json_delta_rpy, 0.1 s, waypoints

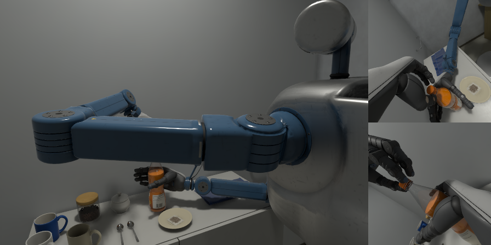R 646 409 170, -16 98 14, 99 15 5, 133, tips 17 -10 176, 30 144 178, 6 144 178, -18 144 173, -39 141 149. L 651 342 286, 1 0 -100, -15 99 -1, 36, tips 17 -35 176, 35 -90 178, 9 -96 178, -15 -60 81, -32 -59 74. Camera -350 626 636, 90 -39 -21, -40 -91 -5

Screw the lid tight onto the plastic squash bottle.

{"right": {"position": {"x": 0.7, "y": 0.3, "z": -0.2}, "thumb": {"thumb_x": -0.6, "thumb_y": 0.0, "thumb_z": 0.1}, "index": {"index_x": -0.1, "index_y": -0.1, "index_z": -0.2}, "middle": {"middle_x": 0.1, "middle_y": -0.1, "middle_z": -0.7}, "ring": {"ring_x": 0.3, "ring_y": -0.1, "ring_z": 0.3}, "little": {"little_x": -0.3, "little_y": 2.0, "little_z": -0.6}}, "left": {"position": {"x": 0.2, "y": -0.1, "z": 0.0}, "grip": 0.44, "thumb": {"thumb_x": 5.0, "thumb_y": 15.0, "thumb_z": 0.0}, "index": {"index_x": -1.0, "index_y": -14.0, "index_z": 0.0}, "middle": {"middle_x": 0.0, "middle_y": -10.0, "middle_z": -1.0}, "ring": {"ring_x": 0.0, "ring_y": 2.0, "ring_z": 8.0}, "little": {"little_x": 1.0, "little_y": 1.0, "little_z": 6.0}}}
